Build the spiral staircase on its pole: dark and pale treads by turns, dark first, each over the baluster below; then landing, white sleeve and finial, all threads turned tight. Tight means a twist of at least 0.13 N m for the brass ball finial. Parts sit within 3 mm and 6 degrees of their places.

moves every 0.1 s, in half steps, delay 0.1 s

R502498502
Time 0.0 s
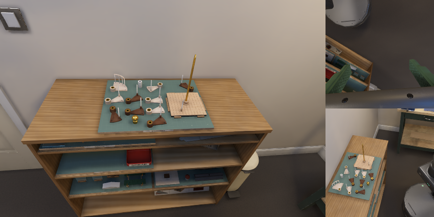C542 R452564232500600500430500429110e541482239

B504498500
B514494500
R501500504 B527488500
B539482500
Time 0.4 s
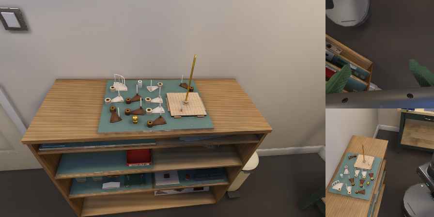C542 R450564236500600500430500429110e539482244

B548478500
B553476501
B555476501
B553476501
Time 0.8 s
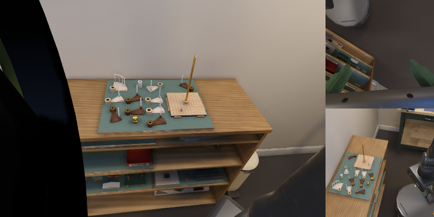C542 R441564260500600500430500429110e531482267

B547479500
B537483500
B526488500
B513494500
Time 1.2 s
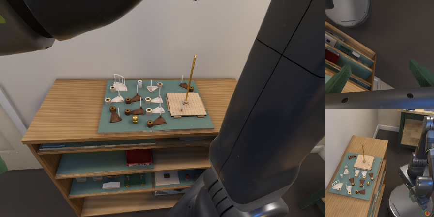C542 R435565276500600500430500429110e525482282

hold
hold
hold
hold
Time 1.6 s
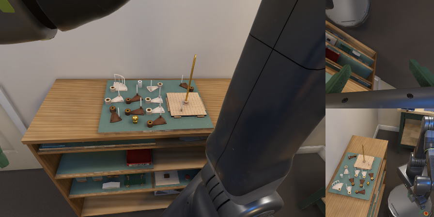C542 R435564277500600500430500429110e524482285

hold
hold
hold
R510502523500514500460
R516506546498530498460
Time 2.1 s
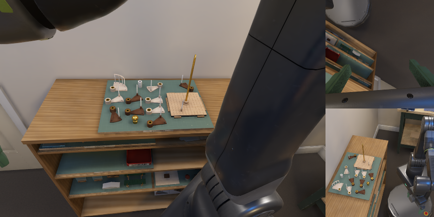C542 R435565278500600500429500430110e524482285

R524516569495544497460
R529526582495552497500
R530532590496558499500
R530536592496560499460
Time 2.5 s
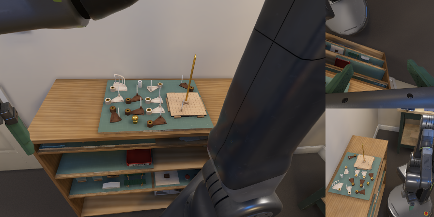C542 R439568291501600497412500453092e526481288

R530540590495560497460
R530540590496562499460
R530538590494562501460
R530536588494562501475
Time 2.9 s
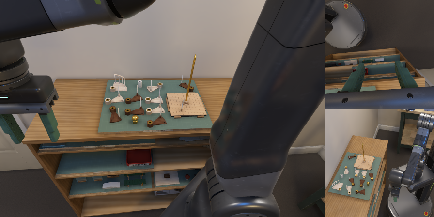C542 R446578312499600492400500503034e527481293

R528538589496562501500
R528538589496562501500
R528536590496562503500
R528536592496560503500
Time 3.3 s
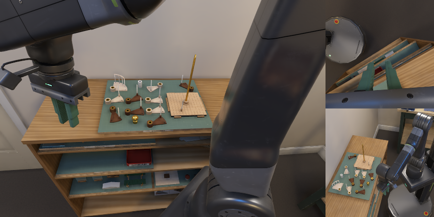C542 R452586332494599488412500547020e525482299

R529536594496560503500
R527536597497560505500
R529536596499558504500
R529536596499558504500
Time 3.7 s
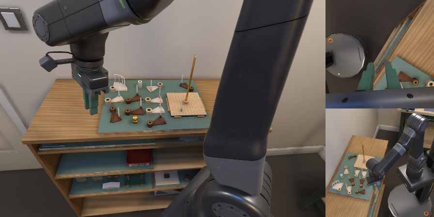C542 R458594352486598490441500581020e521484307

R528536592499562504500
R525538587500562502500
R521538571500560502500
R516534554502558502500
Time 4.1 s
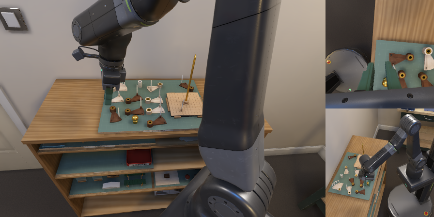C542 R463601370481598495478501597020e518486314

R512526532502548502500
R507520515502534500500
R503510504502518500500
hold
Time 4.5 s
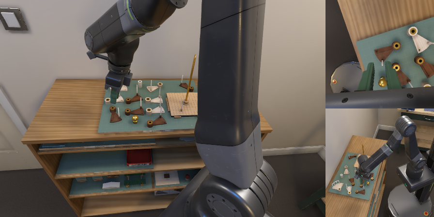C542 R466608378480598503515500599020e515488319

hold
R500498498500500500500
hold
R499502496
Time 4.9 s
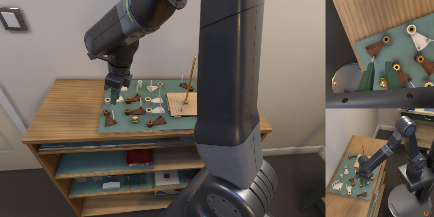C542 R465608378480598503516500599020e515488319

R492512487500492500500
R482526477500486500500
R484544478500488500500
R492558487500492502500
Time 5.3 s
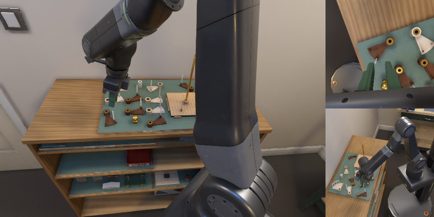C542 R463612375480598502510500600020e512490321

R499560496
R502554500
R502542500
R502530498
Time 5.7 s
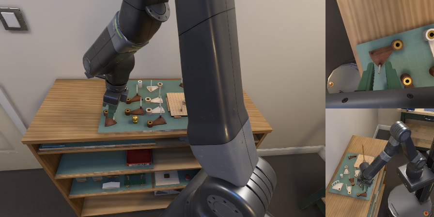C542 R462624374479598501507500600020e505494326

R502514498
hold
hold
hold
hold
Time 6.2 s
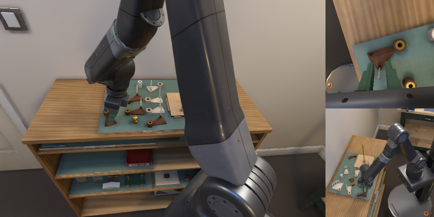C542 R462627374479598502508500600020e504495327

R502498498
hold
hold
R502498498
hold
hold
R502498500500500500480
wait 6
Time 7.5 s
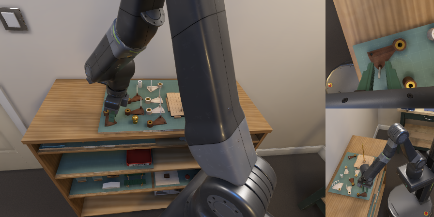C542 R462627374479598501508500600012e504495327

hold
hold
hold
R508468501500502500500
R519436505500504500500
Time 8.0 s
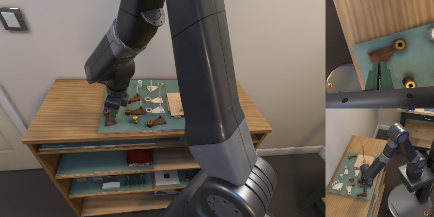C542 R463625375479598501508500600003e506494326

R541416511500508500500
R562414519500514500500
R580418527500518500500
R589424531500520500500
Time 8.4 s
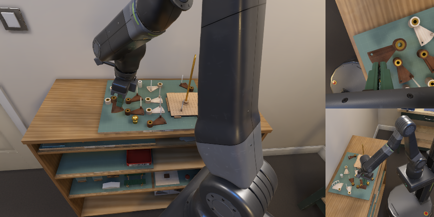C542 R475607378479598503517500598003e521486318

R593428532500522498500
R593428530500522498500
R591426531502522500500
R588422529502520500500
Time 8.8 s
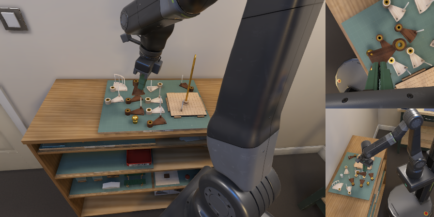C542 R494592385479598507533500594003e534482309

R588420529500520498500
R587420531500520498500
R585422534500520500500
R585422532500520500500
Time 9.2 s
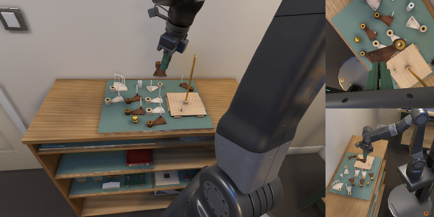C542 R511577391481598509545500589003e540481304

R584428528500520498500
R579438525500520498500
R566458515500520500500
R550476505502518500500
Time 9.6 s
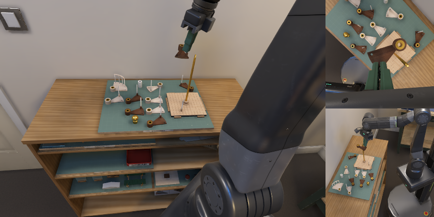C542 R528562396482598512558501581003e543480300

R528490499502512498500
hold
hold
hold
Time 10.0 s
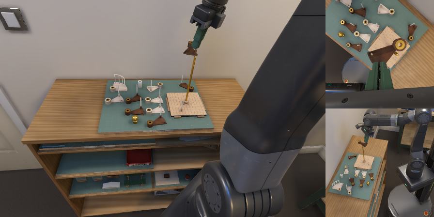C542 R534561397484598513564500577003e544480299

hold
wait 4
R509500492
R518502485500498500500
R519506482
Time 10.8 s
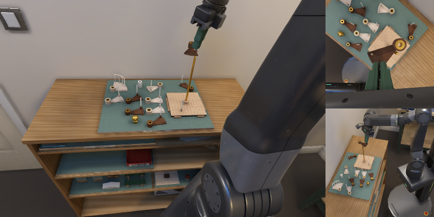C542 R535561395484598513563500578003e545480298

R518508485
R512512488
R509516492
R503516495
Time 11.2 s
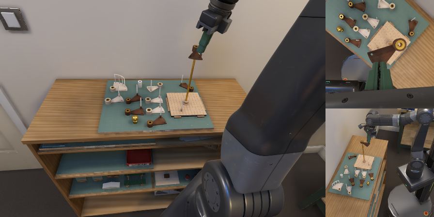C542 R538563393484598513563500578003e545480296

R500514498
R500514498
R500514500
R500518500
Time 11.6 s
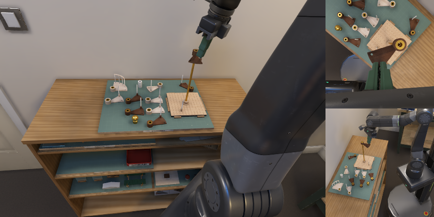C542 R539567393484598513563500578003e545480297

R500522498
R500532498
R500544498
R500558500
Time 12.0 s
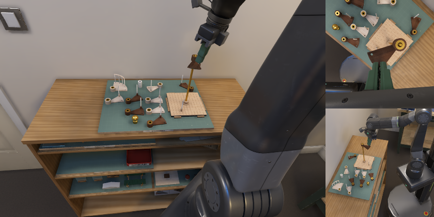C542 R539573393484598513563500578003e545480299

R500570500
R500576500
R500576498
R500576498
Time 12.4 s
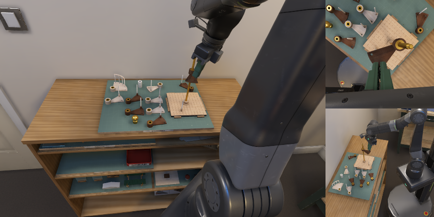C542 R539588393484598513563500578003e544481306

R500574498
R500564498
R500552498
R500538498
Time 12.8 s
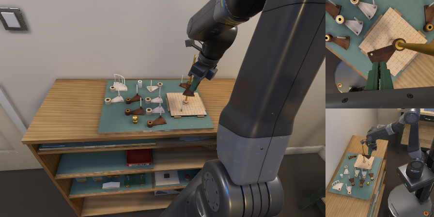C542 R539604393484598513563500578003e542483318

R500528498
R500522498
R500520498
R500522498
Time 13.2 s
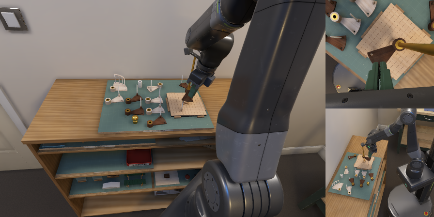C542 R539610393484598513563500578003e541484322

R500526498
R500532498
R498534498
R498530498
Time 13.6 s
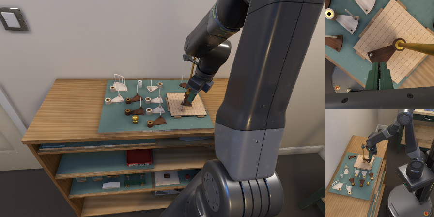C542 R539617393484598513563500578003e540486328

R500524498
R500516498
R500512498
hold
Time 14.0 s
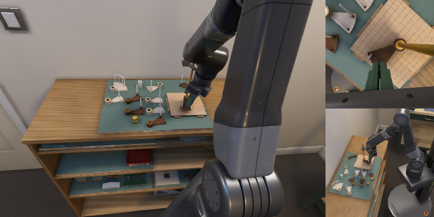C542 R539621393484598513563500578003e540488332

hold
hold
R500500498500500500517
hold
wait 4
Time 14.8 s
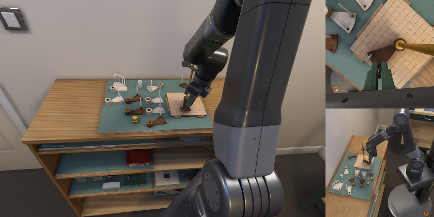C542 R539621393484598513563500578020e540488332

hold
hold
R516476485500492500500
R529456468500480500500
R530462452500460502500
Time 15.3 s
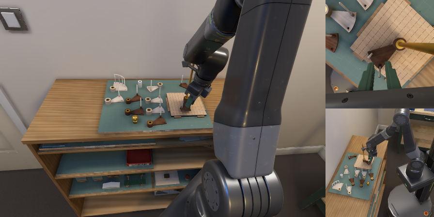C542 R541618391483598512560500580020e542486327

R515482449500442502500
R482494454500432500500
R449496462500430498500
R419490476500434498500
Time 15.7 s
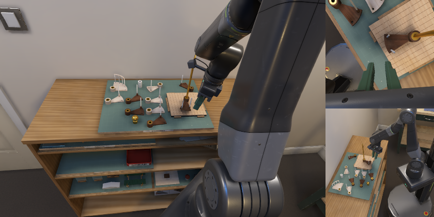C542 R541614381479598504521500598020e542484321

R400482487500440500500
R389480495498444502500
R387478504498448502500
R385480514500450500500
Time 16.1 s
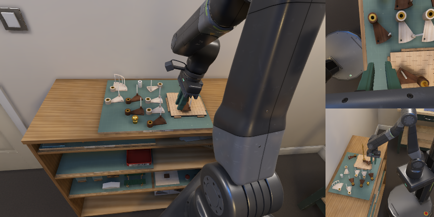C542 R519611379480598495476500597020e535484321

R386480520500452500500
R387484530500452502500
R391486539500452502500
R395492549500450502500
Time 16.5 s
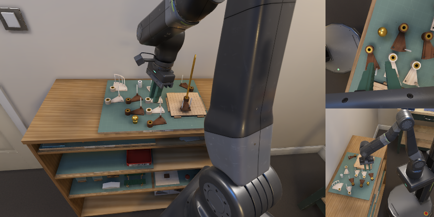C542 R495607385483598488443500582020e524488327

R401496558500450502500
R410502565500448500500
R419506569500446500500
R427510572500444502500
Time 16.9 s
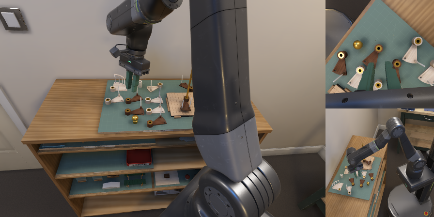C542 R474607398489598482416501554020e510498340

R437514570500440502500
R455518557500440502500
R473522541500444502500
R487530521500460502500
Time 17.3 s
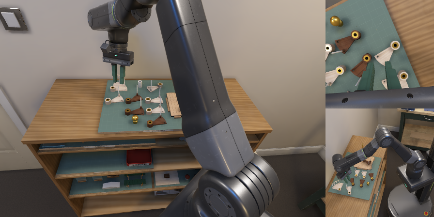C542 R463610411496598479402500518020e501508349

R497542505500478500500
R500552498502492500500
R502558498
R502550498
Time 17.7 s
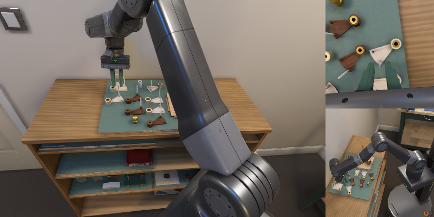C542 R461619414501598479400500498020e497515354

R502538498500500500500
R500518498
hold
hold
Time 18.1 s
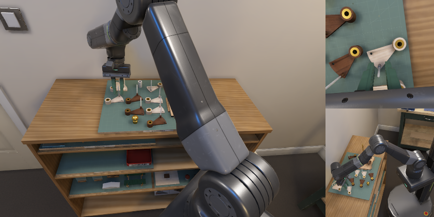C542 R461627414501598479400500498020e495518356

hold
hold
R502498500
hold
R504498497
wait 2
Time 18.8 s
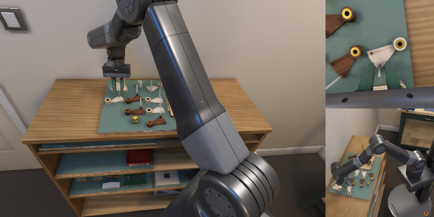C542 R462627414501598479400500498020e495518356

hold
R500498498500500500480
hold
hold
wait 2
